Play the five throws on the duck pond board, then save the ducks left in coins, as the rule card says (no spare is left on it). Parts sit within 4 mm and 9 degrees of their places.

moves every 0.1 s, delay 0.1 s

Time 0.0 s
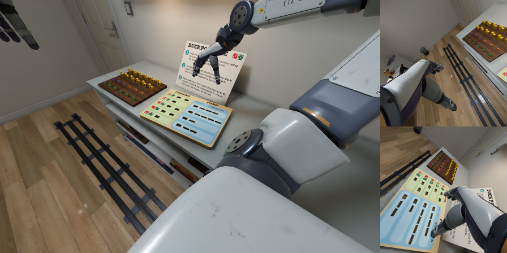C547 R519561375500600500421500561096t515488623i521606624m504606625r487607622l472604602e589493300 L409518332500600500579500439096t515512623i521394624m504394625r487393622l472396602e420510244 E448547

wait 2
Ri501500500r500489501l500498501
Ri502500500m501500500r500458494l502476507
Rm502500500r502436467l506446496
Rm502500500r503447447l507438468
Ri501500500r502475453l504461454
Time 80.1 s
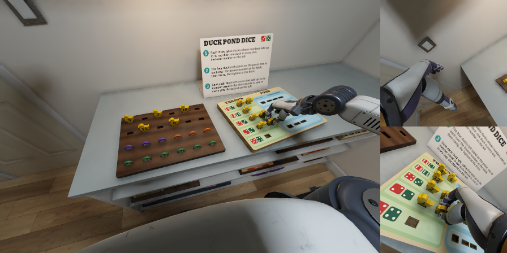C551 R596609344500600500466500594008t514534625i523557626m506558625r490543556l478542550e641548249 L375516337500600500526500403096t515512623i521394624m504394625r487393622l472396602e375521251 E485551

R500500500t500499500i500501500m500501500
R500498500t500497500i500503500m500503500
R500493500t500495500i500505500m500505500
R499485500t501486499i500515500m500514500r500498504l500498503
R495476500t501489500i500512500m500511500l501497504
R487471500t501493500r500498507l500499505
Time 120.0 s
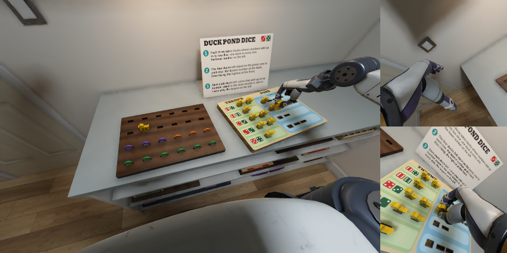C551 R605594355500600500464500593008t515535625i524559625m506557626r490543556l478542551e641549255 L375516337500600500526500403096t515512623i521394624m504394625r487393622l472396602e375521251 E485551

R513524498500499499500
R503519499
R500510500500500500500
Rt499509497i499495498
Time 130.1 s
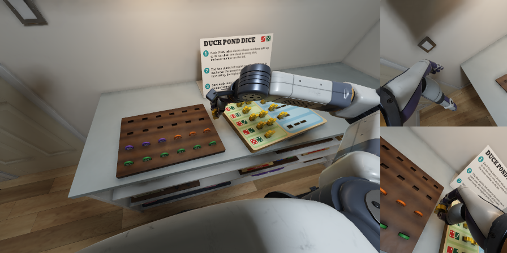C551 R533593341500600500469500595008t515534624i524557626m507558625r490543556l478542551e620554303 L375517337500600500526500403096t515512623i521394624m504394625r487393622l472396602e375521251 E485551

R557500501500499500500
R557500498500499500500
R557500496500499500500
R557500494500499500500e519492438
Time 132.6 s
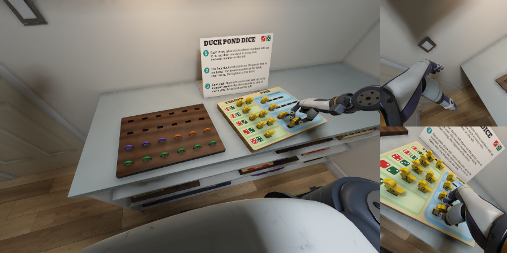C551 R619604340500600500465500594008t515534624i523557626m506557625r489543556l478542551e641548238 L375516337500600500526500403096t515512623i521394624m504394625r487393622l472396602e375521251 E485551

R500506500
R500506500
R500506500
R500506500
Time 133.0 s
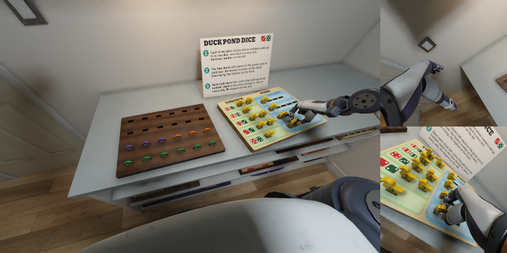C551 R618607340500600500465500594008t515534624i523557626m506557625r489543556l478542551e641547238 L375516337500600500526500403096t515512623i521394624m504394625r487393622l472396602e375521251 E485551

R500506500t500509497i500495498
R500505500
hold
hold
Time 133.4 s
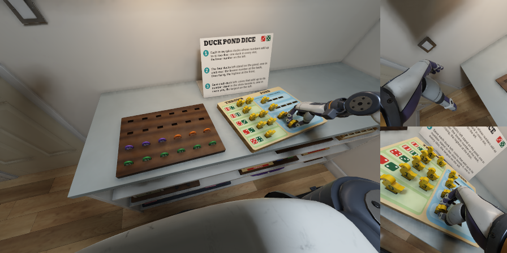C551 R619609340500600500465500594008t514534624i524556625m506558626r489543556l478542551e641547239 L375516337500600500526500403096t515512623i521394624m504394625r487393622l472396602e375521251 E485551

hold
Rt500505499i499498499m500498499
Rt500501500i500499500m500499500
R500499500t500498500i500502500m500502500
R500497500t500496500i500504500m500504500
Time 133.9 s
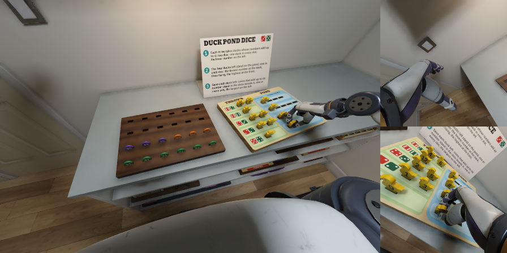C551 R619609340500600500465500594009t514533624i524557625m506558626r489543556l478542551e641547239 L375516337500600500526500403096t515512623i521394624m504394625r487393622l472396602e375521251 E485551

R500492500t500491500i501512500m500511500r500499502l500499501
R499486500t501491500i500511500m500510500r500499504l500499504
R496477499t501495500l500499503
R489471498i499502500r500499506l501499505
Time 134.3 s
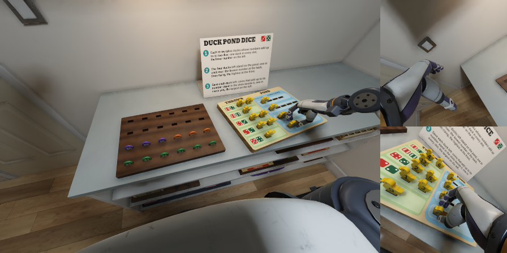C551 R618605340500600500465500594028t515525624i524568625m506568626r490542558l478541553e641547238 L375516337500600500526500403096t515512623i521394624m504394625r487393622l472396602e375521251 E485551

R471475496l501500503
R454484494500501500500r500500504l500500503e500499504
R444493492m500499500r500500502l500500502e501500507
R442497492r500500502e501500514
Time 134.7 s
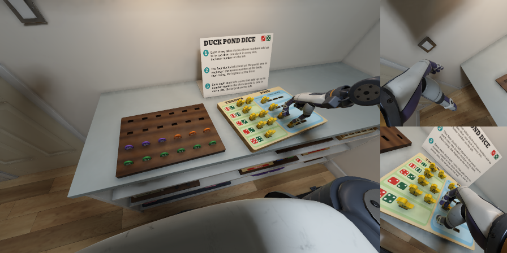C551 R605596338500600500466500594029t515525624i524569625m506569626r490541564l478540557e641546238 L375516337500600500526500403096t515512623i521394624m504394625r487393622l472396602e375520251 E485551

R442499495500501501500e502500521
R442501497l501500501e501503531
R442501504r500499501
R442500510
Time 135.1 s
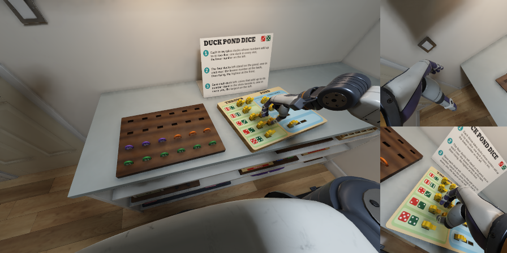C551 R582596336500600500467500594029t515525624i524569625m506569626r490541565l478540559e641547246 L375516337500600500526500403096t515512623i521394624m504394625r487393622l472396602e375521251 E485551

R442500513500501500500l500499501
R443500513
R442500510
R442500507500501500500
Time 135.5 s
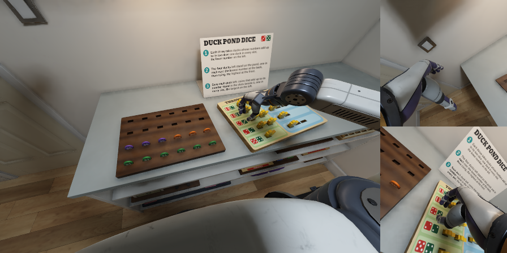C551 R558596341500600500468500595029t515525624i524569625m506569626r490540566l478539560e638550270 L375516337500600500526500403096t515512623i521394624m504394625r487393622l472396602e375521251 E485551

R442500502l501500500e471506562
R441500498
R442499492500501500500
R443500487
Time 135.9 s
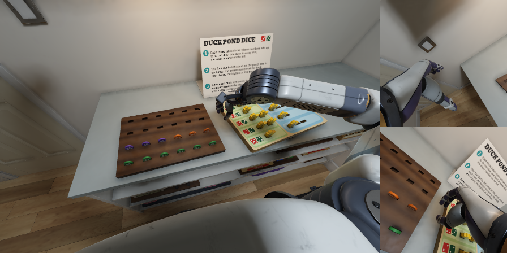C551 R534596341500600500469500595029t515525624i524569625m506569626r490540566l479539560e626553296 L375516337500600500526500403096t515512623i521394624m504394625r487393622l472396602e375521251 E485551

R445500483
R446500479e448503544
R448501474500501500500e443501540
R449500472e440500536
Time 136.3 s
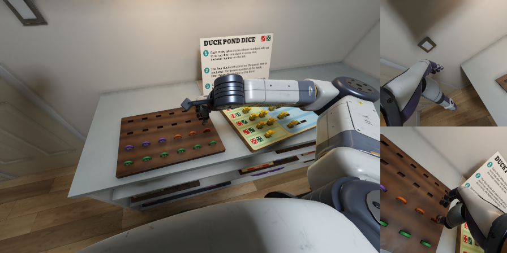C551 R512596333500600500470500595029t515525624i524569625m506569626r490540566l479539560e605556316 L375516337500600500526500403096t515512623i521394624m504394625r487393622l472396602e375521251 E485551

R449500472
R448500473500501500500
R446499479e432497519
R444500484e434485513
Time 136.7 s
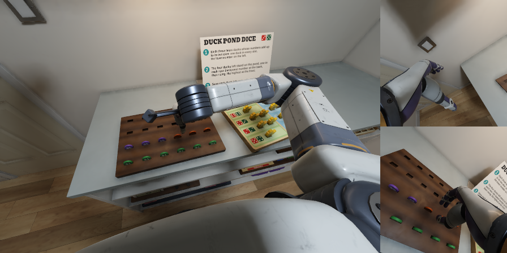C551 R491595322500600500472500596029t515525624i524568625m506569626r490540566l479539560e579555329 L375515337500600500526500403096t515512623i521394624m504394625r487393622l472396602e376520251 E485551

R444501489e436483506
R444502490500501500500e440489502
R446506492e443489497
R453512493e453493495
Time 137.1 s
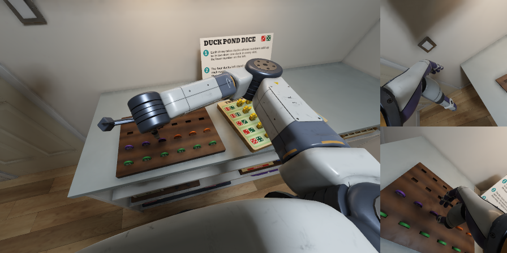C551 R468596317501600500473500596029t515525624i524568625m506569626r490540566l479539560e552551332 L375516337500600500526500403096t515512623i521394624m504394625r487393622l472396602e375521251 E485551

R467518495e468502495
R481521497500501501500e480508496
R493518499
R498510501
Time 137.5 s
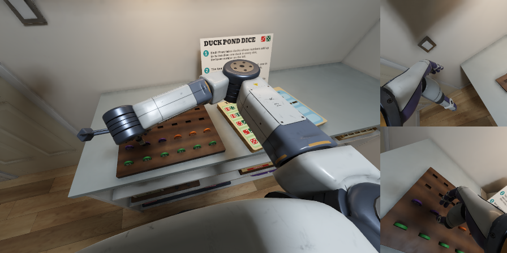C551 R456604316501600500474500596029t515525624i524568625m506569626r490540566l479539560e537550330 L375516337500600500526500403096t515512623i521394624m504394625r487393622l472396602e375521251 E485551

hold
R500501500
hold
hold
hold
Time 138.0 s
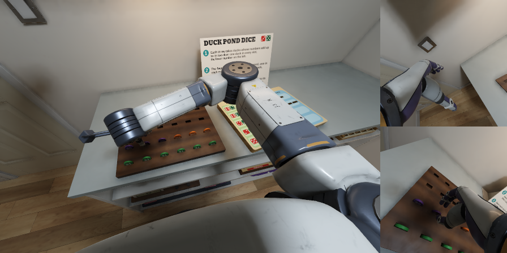C551 R456605316500600500474500596029t515525624i524568625m506569626r490540566l479539560e536552330 L375516337500600500526500403096t515512623i521394624m504394625r487393622l472396602e375521251 E485551

R501505500t500505500i500495500m500494500
R501511500
R500514500t500505500i500495500m500494500
R500514500t500504500i500495500m500494500
R500510500t500504500i500495500m500494500
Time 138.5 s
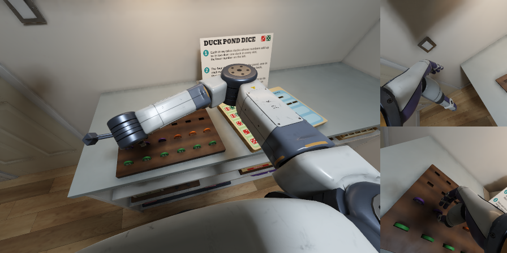C551 R456609316500600500474500596019t515529624i524564625m506563626r490540566l479539560e537554330 L375516337500600500526500403096t515512623i521394624m504394625r487393622l472396602e375521251 E485551

R500506500t500504500i500495500m500494500
R500502500t500504500i500494500m500494499
Rt500504500i500495500m500494499
Rt500504500i500494500m500495500
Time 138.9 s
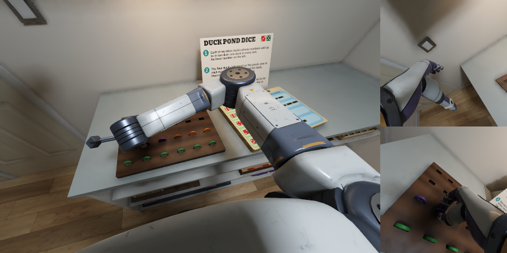C551 R456611316500600500474500596008t515534624i524558626m506556626r490540566l479539560e536556330 L375516337500600500526500403096t515512623i521394624m504394625r487393622l472396602e375521251 E485551

Ri500494500m500499500
Rt500505498i499498498m500498498l500500499
Rt501511496i499496497m500496496r500500497l500500498
Rt501515494i498495496m499493496l501500497
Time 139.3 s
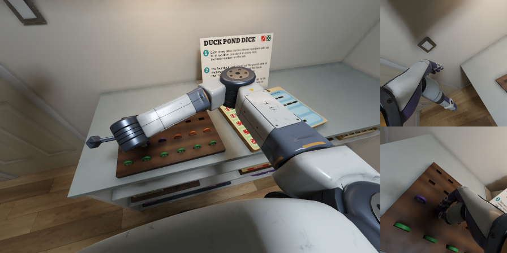C551 R456611316500600500474500596003t515535625i524553626m506554626r490540566l479539560e536556330 L375516337500600500526500403096t515512623i521394624m504394625r487393622l472396602e375521251 E485551

Ri499495498r500500497
Rt501512496i498494498r500500497l501501497
hold
Rr500500497l500500498
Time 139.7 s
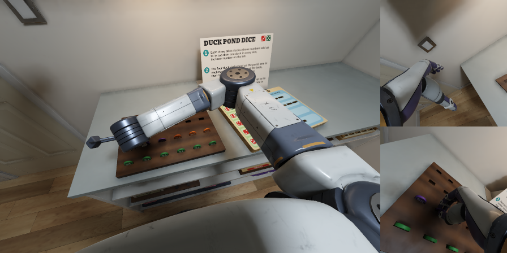C551 R456611316500600500474500596001t515538623i524554625m506554625r490540562l479539556e536556330 L375516337500600500526500403096t515512623i521394624m504394625r487393622l472396602e375521251 E485551

Rr500501497l500500498
R500496500
R500489500r500501497l500501498
R500479500
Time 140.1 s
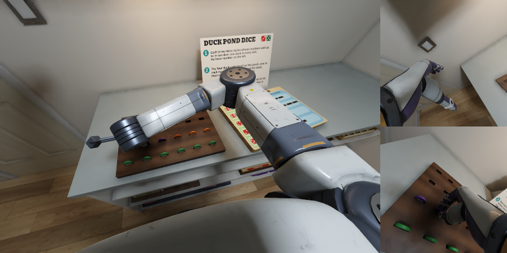C551 R456611316500600500474500596001t515537624i523554625m506553625r490540559l479540554e537556330 L375516337500600500526500403096t515512623i521394624m504394625r487393622l472396602e375521251 E485551

R503471501
R514465506r500501499l500501498e516479503 Le500500501
R528465512e531478505
R541475519499499500500e547484505
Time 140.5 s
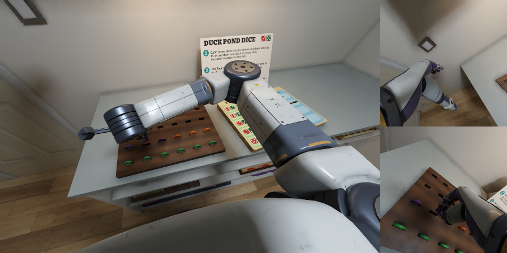C551 R458600317500600500473500596001t515537624i523554625m506553625r490541557l478541552e539550330 L375516337500600500526500403096t515512623i521394624m504394625r487393622l472396602e375521251 E485551

R550487522r500501499
R553496524500499500500
R554499524
R552500523500499499500e565501490
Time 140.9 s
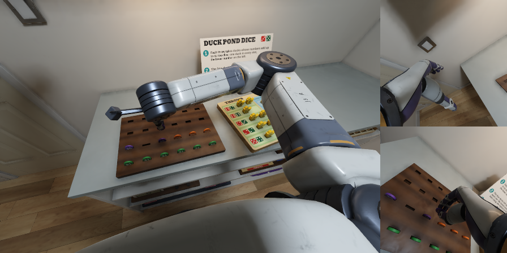C551 R476594325500600500472500596001t515537624i523554625m506553625r490542556l478541551e561546332 L375516337500600500526500403096t515512623i521394624m504394625r487393622l472396602e375521251 E485551

R553500524e564499484
R553500524500499500500e563500478
R553500524500499500500
R553500524
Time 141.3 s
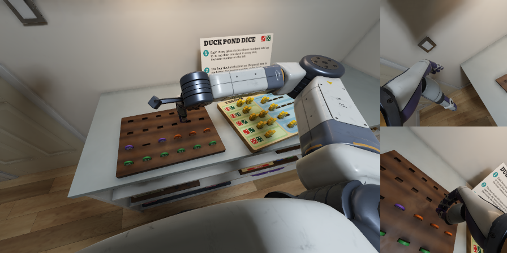C551 R498593335500600500471500596001t515537624i523554625m506553625r490542556l478541551e588546326 L375516337500600500526500403096t515512623i521394624m504394625r487393622l472396602e375521251 E485551

R553500523500499499500
R554500523500499500500e551502462
R554500524500499500500e547501460
R554500524500499500500e542500459
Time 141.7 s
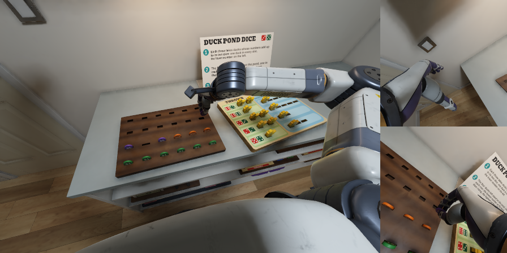C551 R520593345500600500470500595001t515537624i523554625m506553625r490542556l478541551e611548312 L375515337500600500526500403096t515512623i521394624m504394625r487393622l472396602e375520252 E485551

R554501523
R553500523500499500500
R553500523
R553500524501499500500
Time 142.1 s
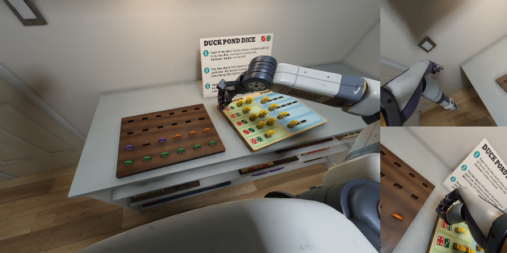C551 R541594354500600499468501595001t515537624i523554625m506553625r490542556l478541551e625549297 L375516337500600500526500403096t515512623i521394624m504394625r487393622l472396602e375521251 E485551

R554500524501499500500
R554500523
R554500523500499500500t500512496r499501500
R553500523
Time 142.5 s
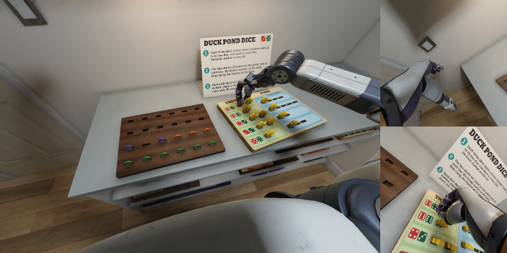C551 R563594364500600500467500594001t515537624i523554625m506553625r490542556l478541551e633550285 L375516337500600500526500403096t515512623i521394624m504394625r487393622l472396602e375521251 E485551

R552500524500499499500
R553500524500499499500
R553500523
R553500523501499500500
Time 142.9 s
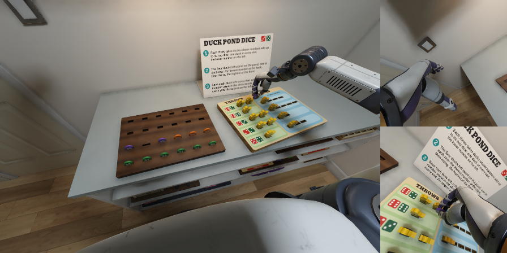C551 R585594374500600500465501594001t515537624i523554625m506553625r489543556l478541551e635551280 L375516337500600500526500403096t515512623i521394624m504394625r487393622l472396602e375521251 E485551

R552502523
R547510521500499500500
R540518518
R524524511500499499500
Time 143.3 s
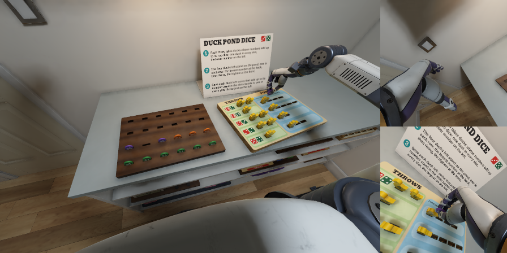C551 R606595383500600500464500593001t515537624i523554625m506553625r489543556l478541551e634551282 L375516337500600500526500403096t515512623i521394624m504394625r487393622l472396602e375521251 E485551

R511526504
R502519500
R500510500e500498500
R499504500
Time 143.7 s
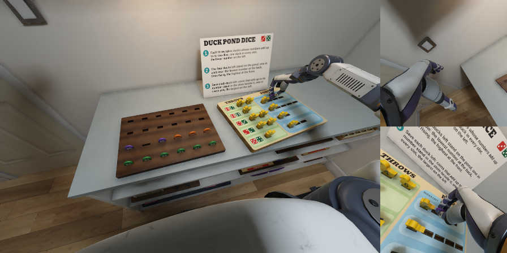C551 R612604386500600500463500593001t515537624i523554625m506553625r489543556l478541551e633553284 L375516337500600500526500403096t515512623i521394624m504394625r487393622l472396602e375521251 E485551

hold
hold
hold
hold
R500501501500498500500
